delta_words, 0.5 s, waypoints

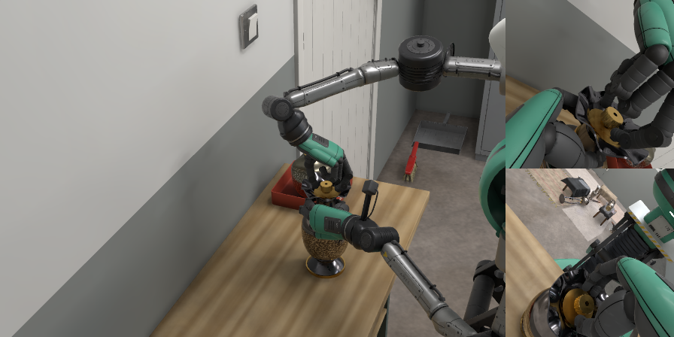R 124 855 1295, 0 100 -2, 99 0 -13, 35, tips 15 22 124, 24 71 125, 6 71 125, -10 40 66, -21 39 60. L 121 906 1293, 7 31 95, 100 2 -8, 39, tips 15 -19 124, 24 -71 126, 7 -74 125, -10 -43 56, -22 -42 51. Base. Camera 1094, -3 53 85, 100 5 0

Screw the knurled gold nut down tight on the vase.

R left 1 down 5 away 1 tipaway 0 close 21t500512500i500489500m500488500r500500500l500500499 L down 6 tipnear 1 cw 1 tipright 1 close 14t498471492i499513496m500515496r500501500l501501501 B500500500
